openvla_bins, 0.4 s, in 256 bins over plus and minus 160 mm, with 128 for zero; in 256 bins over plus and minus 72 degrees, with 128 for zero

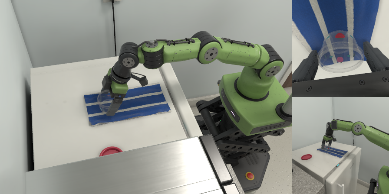R -137 16 1067, -39 65 65, 28 75 -59, 94. Camera 882, 7 -63 -78

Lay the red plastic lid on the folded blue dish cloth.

134 116 116 128 128 128 254
